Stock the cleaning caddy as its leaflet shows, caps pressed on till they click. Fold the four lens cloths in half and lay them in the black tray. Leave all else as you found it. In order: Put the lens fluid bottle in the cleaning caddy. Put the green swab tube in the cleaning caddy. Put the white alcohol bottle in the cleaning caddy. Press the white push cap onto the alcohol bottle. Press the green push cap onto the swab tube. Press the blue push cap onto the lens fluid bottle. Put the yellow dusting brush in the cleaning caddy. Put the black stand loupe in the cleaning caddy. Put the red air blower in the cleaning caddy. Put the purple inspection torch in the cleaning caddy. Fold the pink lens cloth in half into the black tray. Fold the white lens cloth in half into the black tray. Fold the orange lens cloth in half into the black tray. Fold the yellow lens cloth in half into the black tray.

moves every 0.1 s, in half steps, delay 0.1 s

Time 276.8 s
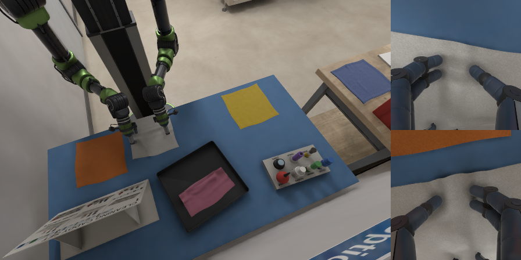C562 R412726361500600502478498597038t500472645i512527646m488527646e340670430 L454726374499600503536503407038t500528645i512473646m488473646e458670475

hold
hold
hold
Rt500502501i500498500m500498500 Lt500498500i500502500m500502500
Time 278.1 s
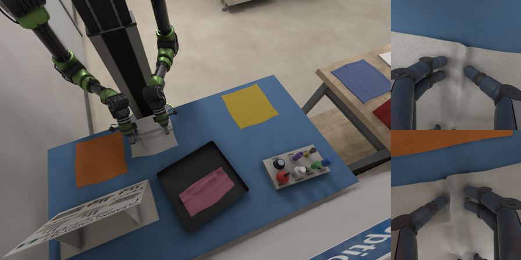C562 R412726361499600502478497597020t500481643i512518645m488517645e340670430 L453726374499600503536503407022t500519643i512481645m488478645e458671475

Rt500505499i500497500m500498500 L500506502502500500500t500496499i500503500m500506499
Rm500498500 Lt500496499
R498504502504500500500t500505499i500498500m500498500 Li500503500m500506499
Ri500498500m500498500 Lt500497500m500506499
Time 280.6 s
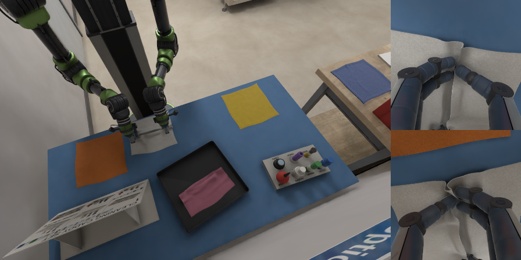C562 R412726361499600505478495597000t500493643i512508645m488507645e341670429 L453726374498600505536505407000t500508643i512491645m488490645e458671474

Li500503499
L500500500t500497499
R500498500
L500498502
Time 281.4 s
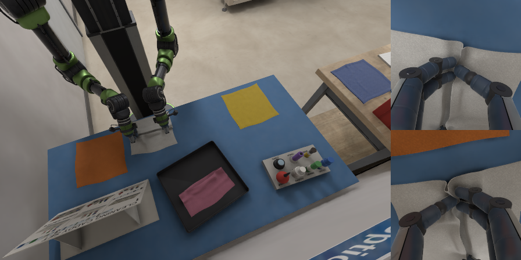C562 R412726361498600505478494597000t500493643i512507645m488507645e341671429 L453726374499600506536506407000t500506643i512493645m488493645e458671473

R500496502 L498496502i500503500
Lt500498499m500503499
R500494502 L500494502t500497499
R500494502 L500492502i500502499
R500490502 L500490502i500502499
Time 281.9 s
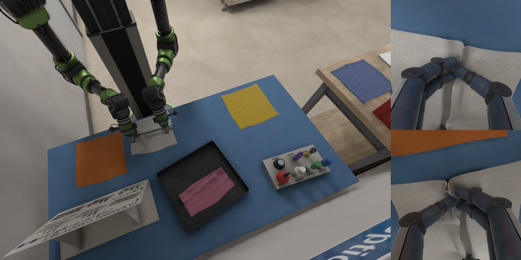C562 R412725362498600505478494597000t500493643i512507645m488507645e341671429 L453725374499600506536506407000t500505643i512494645m488494644e458671473

R500488502 L500488502m500502500
R500484500 L500486502
R500482500 L500482502
R500478500 L498480500t500498499i500502499m500502499
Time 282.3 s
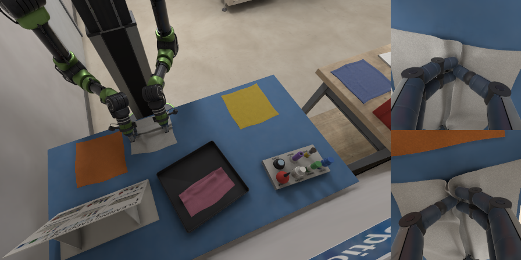C562 R412723362498600505478494597000t500493643i512507645m488507645e341671429 L453724374499600506536506407000t500505642i512495645m488494645e458671473

R498478502 L498476500
R498476502 L498476500
R500478502 L500478502t500503503i500499502m500499502
R500480502 L500480502t500502503i500501502m500500502
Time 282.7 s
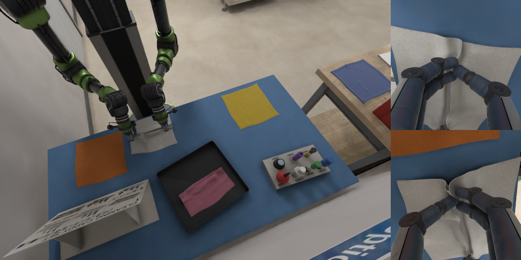C562 R412720361498600505478495597000t500493643i512507645m488507645e342671429 L453720374499600506536506407000t500505642i512495644m488495644e458671473

R500486502 L500484502t500500503m500501502
Lt500499500i500501500m500501500
R500496502 Lt500495497i500504498m500504498
Lt500492496i500507497m500507497
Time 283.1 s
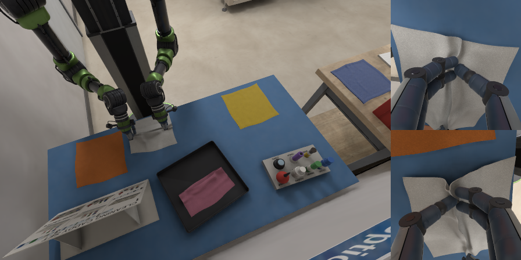C562 R412717361498600505478494597000t500493643i512507645m488507645e342671429 L453717374499600506536506407000t500505645i512495646m488495646e458671472

Lt500493497i500506498m500506498
Lt500498500i500502500m500502500
hold
hold
Lt500498499
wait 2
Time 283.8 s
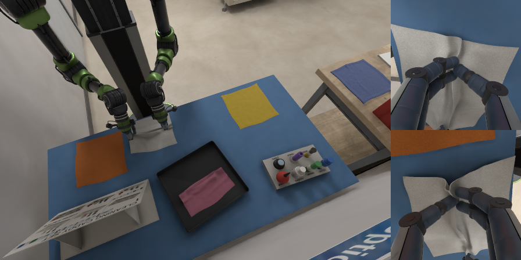C562 R412717361498600505478494597000t500493643i512507645m488507645e342671429 L453717374499600506536506407000t500505645i512496647m488496647e458671472

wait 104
L500502502
L498504504498500500500t500501500i500499500m500499500
L498508504496500500500t500508500i500492500m500492500
L498512504t500513500i500487500m500487500
L498514502496502500500t500513500i500487500m500487500
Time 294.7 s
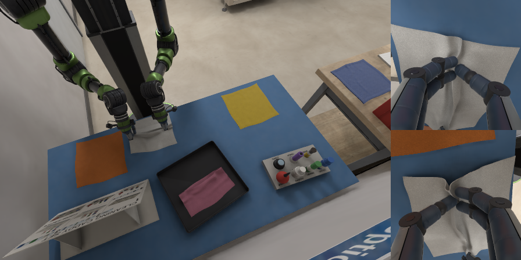C562 R412717361498600505478494597000t500493643i512507645m488507645e342671429 L453719374499600504536504407004t500512645i512490646m488490646e458671474

L498516502
L498516502496500500500
L498518504
L498518502496500498500
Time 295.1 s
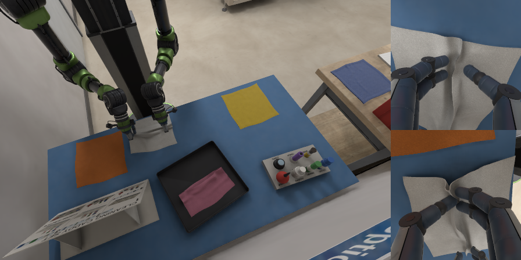C562 R412717361498600505478494597000t500493643i512507645m488507645e342671429 L453722374499600502536503407021t500520645i512482647m488482647e458670475

L498518502
L500516502
L500514502
L500510502
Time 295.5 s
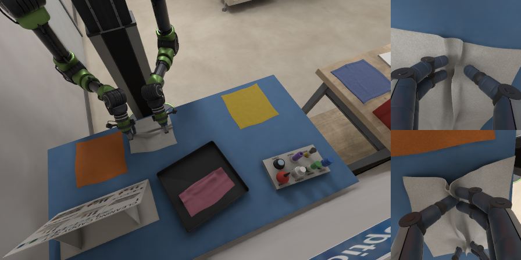C562 R412717361498600505478494597000t500493643i512507645m488507645e342671429 L453725374500600502535501406021t500520645i512481647m488481647e458670475

L500508502
L500506502
L500504502
Lt500500501
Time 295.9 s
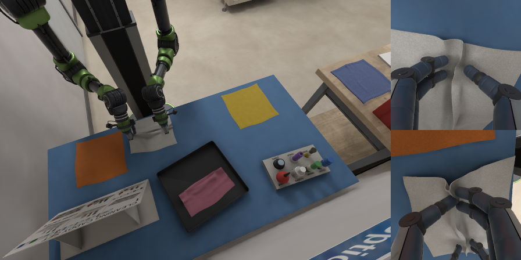C562 R412717361498600505478494597000t500493643i512507645m488507645e342671429 L453726374500600501535501406021t500520645i512481647m488481647e458670476

Lt500498501i500502500m500502500
Lt500498499i500502499
Lt500494498i500505499m500505499
Lt500492497i500507498m500507498
hold
Lt500496499i500504499
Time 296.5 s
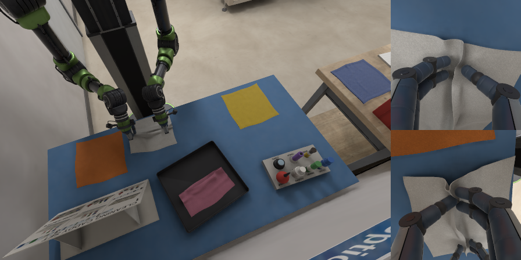C562 R412717361498600505478494597000t500493643i512507645m488507645e342671429 L453726374500600501535501406012t500515644i512486646m488484646e458670476

Lt500497499i500503499m500504499
Lt500498500
Lt500498500i500502500m500503500
Li500502500
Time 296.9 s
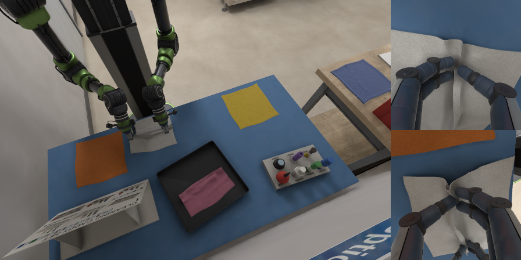C562 R412717361498600505478494597000t500493643i512507645m488507645e342671429 L453726374500600501535501406002t500510642i512491644m488490645e458670476

Lt500498500i500502500m500502500
Lt500498500i500502500m500502500
Lt500498500i500502500
Lt500498500i500502500m500502500
L498498502i500502500m500502500
Lt500498499m500503499
L500496502t500498499i500503499
Lt500498499
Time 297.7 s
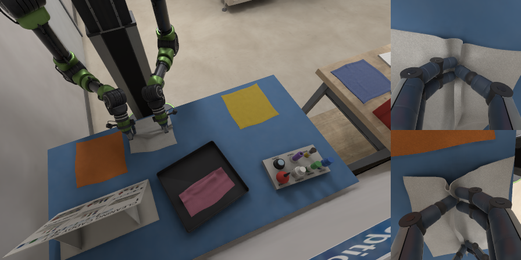C562 R412717361498600505478494597000t500493643i512507645m488507645e342671429 L453726374500600501535501406000t500506642i512494644m488494644e458670476

Lt500498500
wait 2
Li500502500m500502500
L498500500t500498499
hold
Lt500497499i500503499m500502499
hold
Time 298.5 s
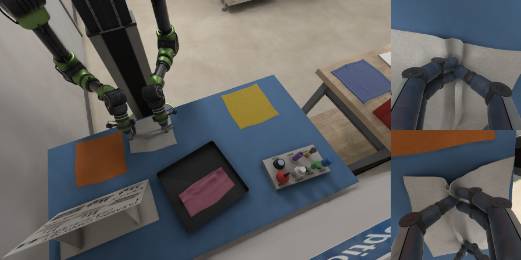C562 R412717361498600505478494597000t500493643i512507645m488507645e342671429 L453726374500600501535501406000t500506643i512495645m488495645e458670475

hold
Lm500503499
Lt500499500i500501500m500501500
L498498502500498502500t500506501i500494501m500494501
L498496502t500514503i500487502m500487502
Lt500516503i500485502m500485502
L498496500m500489501
L498496500t500505500i500493500
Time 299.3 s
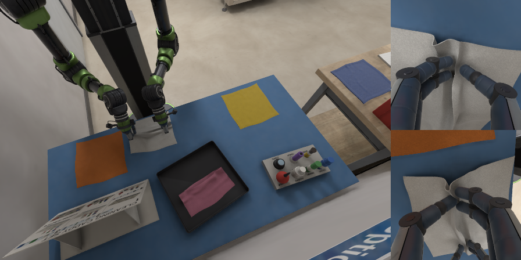C562 R412717361498600505478494597000t500493643i512507645m488507645e342671429 L452725374499600501536502407019t500519646i512483647m488483647e458670475

L494496500i500497500m500497500
L492498499
L490500497
L490502497
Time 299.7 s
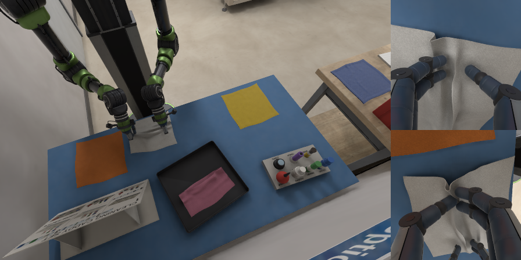C562 R412717361498600505478494597000t500493643i512507645m488507645e342671429 L452725374499600501536502407025t500522645i512479647m488479647e459670475

L490502497
L492504499
L496506500
L498506502
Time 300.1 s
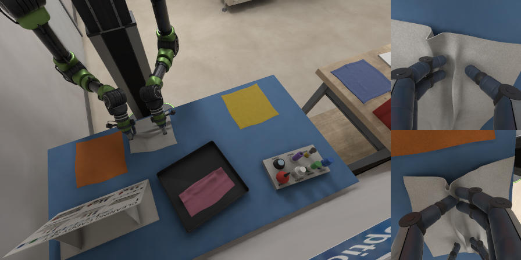C562 R412717361498600505478494597000t500493643i512507645m488507645e342671429 L450726373499600501536502407026t500522645i512479647m488479647e459671474

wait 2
Li500501500
Lt500497499i500503499m500503499
Lt500494498i500506498m500505498
Lt500492498i500507498m500507498
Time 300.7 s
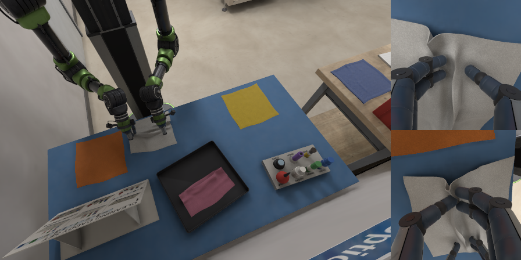C562 R412717362498600505478494597000t500493643i512507645m488507645e342671429 L450726373499600501536501407024t500521645i512479646m488480646e459671474

hold
Lt500495499i500504500
Lt500496499i500503500m500503500
Lt500496499i500503500m500503500
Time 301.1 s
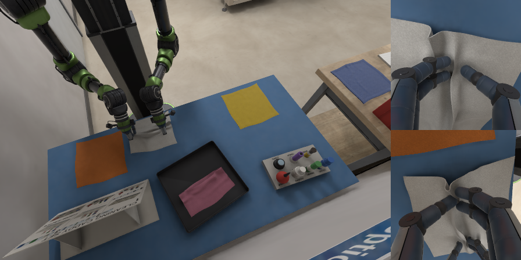C562 R412717361498600505478494597000t500493643i512507645m488507645e342671429 L450726373499600501536502407012t500514643i512485645m488486645e459671474

Li500503500m500503500
Lt500498500i500503500
Lt500498500i500504499m500502500
Lt500498500m500502500
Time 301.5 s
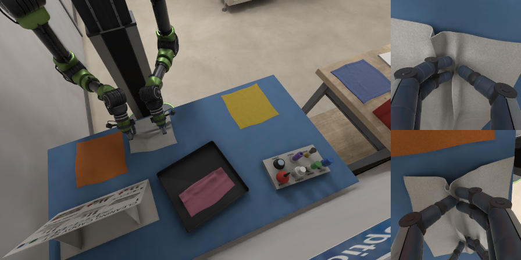C562 R412717362498600505478494597000t500493643i512507645m488507645e342671429 L450726373499600502536502407005t500511643i512487645m488489645e459671474

Lt500503503i500500502m500499502
Lt500504502i500498501m500498501
Lt500500501i500501500m500501500
Lt500495498i500505498m500505498
Lm500505499
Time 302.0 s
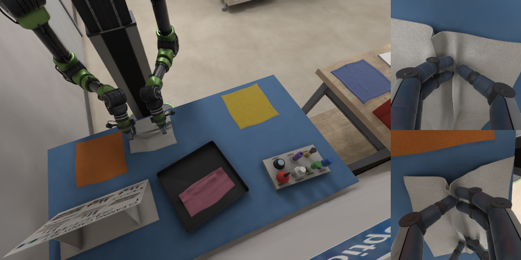C562 R412717362498600505478494597000t500493643i512507645m488507645e342671429 L450726373499600501536502407004t500510644i512489645m488489645e459671474

Li500504499
hold
hold
L500498500t500498500i500502500m500502500
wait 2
Lt500497499i500502499m500503499
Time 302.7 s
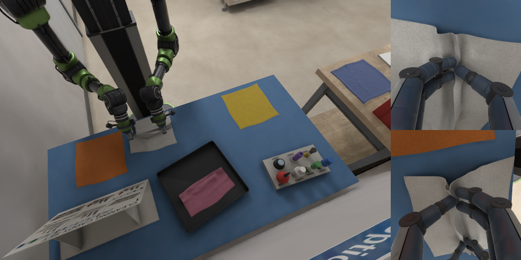C562 R412717361498600505478494597000t500493643i512507645m488507645e342671429 L450726373499600502536502407000t500507643i512493645m488493645e459671474

Li500503499
L500498502t500497499
hold
Lm500503499
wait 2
L500498502t500496499
L498496502500502498500
L498494502
L498492500m500504499
L500490500i500503499
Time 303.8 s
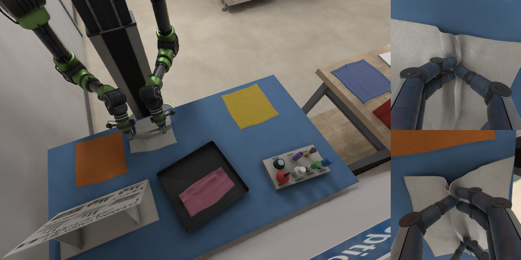C562 R412717361498600505478494597000t500493643i512507645m488507645e342671429 L450726373500600502535502406000t500506643i512493645m488493645e459671474

L500488502
L500486502
L500484502t500496498
L500480502i500503499
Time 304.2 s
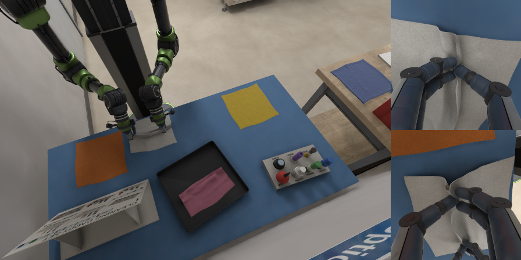C562 R412717361498600505478494597000t500493643i512507645m488507645e342671429 L450724373500600502535502406000t500506644i512493645m488493645e459671474

L500478502
L500474502
L500474502
R500494502 L500472502
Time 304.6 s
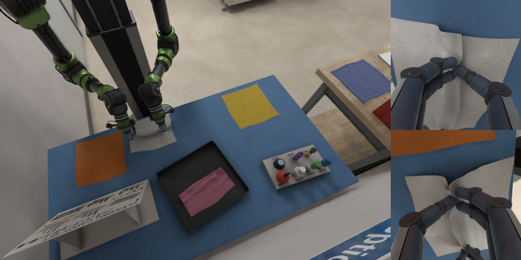C562 R412717361498600505478494597000t500493643i512507645m488507645e342671429 L450720373500600502535502406000t500506643i512493645m488493645e459671474

R500488502498500498500 L498472502
R500480502 L498470502
R498476502496500498500 L498470502
R498472502496500500500 L500470502
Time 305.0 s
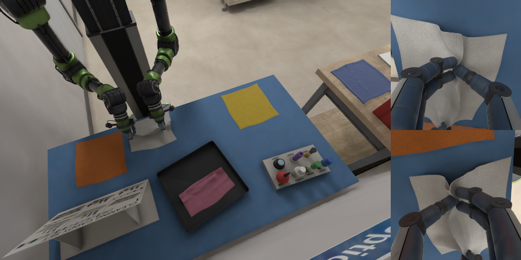C562 R412716361499600505478495597000t500493643i512507645m488507645e342671429 L450716373500600502535502406000t500506643i512493645m488493646e459671473

R500470502496500500500 L500470502
R500472502496500500500 L500472500
R500476502 L500478500
L500486502
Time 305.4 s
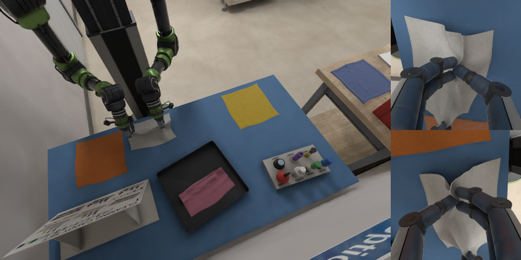C562 R412710361499600502478498597000t500493643i512507645m488507645e341671429 L450710373500600502535502406000t500506643i512494645m488493646e458671472

R500492502 L500492502
hold
hold
hold
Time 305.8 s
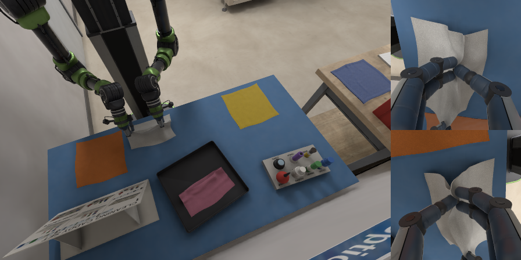C562 R412709361499600502478498597000t500493643i512507645m488507645e341671429 L450709373500600502535502406000t500506643i512494645m488493646e458671472

R500492502 L498492500
R500484502 L498484500
R500472500498500500500 L500474500500498500500
R500466500 L500468502
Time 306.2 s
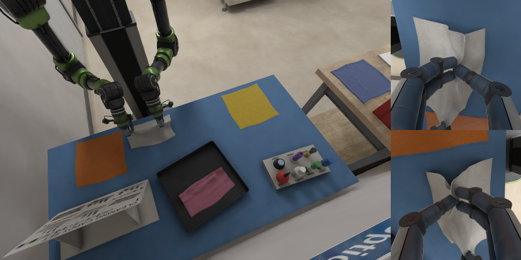C562 R412707361499600502478498597000t500493643i512507645m488507645e342671428 L450707373500600502536502407000t500506643i512494645m488493646e458671471

R500462500498498498500 L500462500498498500500
R500462500498498498500 L500462500
R500462496 L502462498
R502460494498498500500 L502462498498498500500
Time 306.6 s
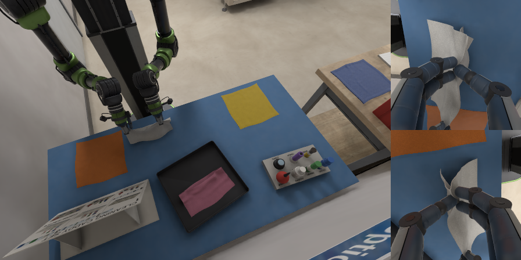C562 R412701361500600501477500597000t500493643i512507645m488507645e343671428 L450701373500600501536501407000t500506643i512494645m488493646e458671469

R505460490 L504460494
R507460486500496500500 L505460492500496500500
R509462485500496500500 L507460488500496500500
R509460483500496500500 L507460488500496500500
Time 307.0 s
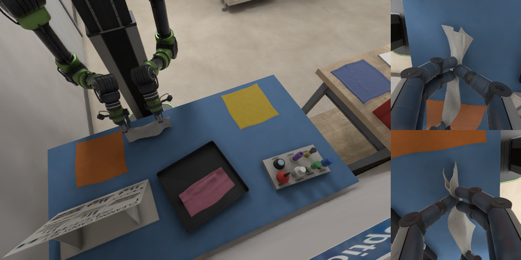C562 R414694359500600500475500597000t500493643i512507645m488507645e347671425 L451694371500600500538500408000t500506643i512494645m488493646e457672466

R509460483500496500500 L509460487500496500500
R509460483500496500500 L509460489500496500500
R509462483500496500500 L507460486500496500500
R509462483500496500500 L507462488500496500500
